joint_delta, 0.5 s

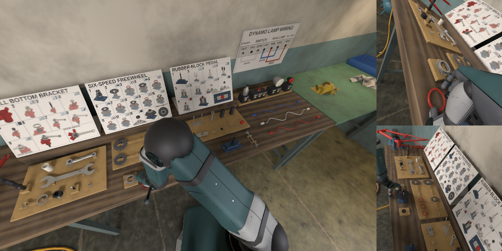R joints -63 44 127 -29 0, 258 429 -2, 1 1 -100, 45 89 1, 31, tips 15 15 108, 16 78 108, 6 44 74. Torso joints 669. Base. Camera 17 181 796, 64 7 -77, 10 -99 0

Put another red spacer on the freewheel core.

R500501501499500493t501505498i500495499m500500501 B500500500
